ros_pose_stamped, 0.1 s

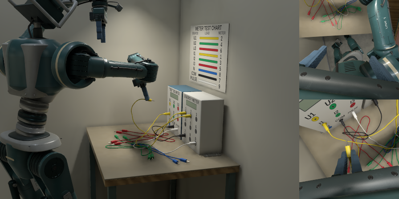R 568 -134 200, 19 -24 -95, -80 -60 -1, 11. L 256 -131 507, -8 -12 -99, -76 -63 14, 110. Base. Camera -770 -1243 520, 76 62 -19, 63 -77 1
right_pose: {position: {x: 0.5683, y: -0.1336, z: 0.2005}, orientation: {x: 0.884, y: -0.441, z: 0.142, w: 0.066}}
right_gripper: {position: 0.0108}
left_pose: {position: {x: 0.2564, y: -0.1314, z: 0.5070}, orientation: {x: 0.904, y: -0.421, z: -0.008, w: 0.072}}
left_gripper: {position: 0.1100}
base: {forward: 0.0000, left: 0.0000, turn_left: 0.000}

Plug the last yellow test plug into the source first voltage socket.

right_pose: {position: {x: 0.6239, y: -0.1391, z: 0.1877}, orientation: {x: 0.922, y: -0.308, z: 0.223, w: 0.069}}
right_gripper: {position: 0.0000}
left_pose: {position: {x: 0.2566, y: -0.1317, z: 0.5069}, orientation: {x: 0.904, y: -0.421, z: -0.009, w: 0.072}}
base: {forward: 0.0002, left: -0.0001, turn_left: 0.000}
